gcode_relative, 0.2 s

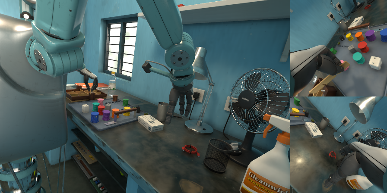R 302 -500 206, 0 0 -100, 100 0 0, 96, tips 15 -12 123, 21 106 124, 4 106 125. L 428 162 125, 3 -4 -100, -79 61 -4, 0, tips 14 -39 124, 18 -52 125, 5 -54 124. Base. Camera -135 -672 376, 79 56 -25, 60 -79 13

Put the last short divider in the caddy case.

T2 G91 G1 X6.1 Y37.8 Z0.2 A-0.2 B-0.5 C8.1 S0.0
T2 M100 (index) 0.3 -1.3 1.4
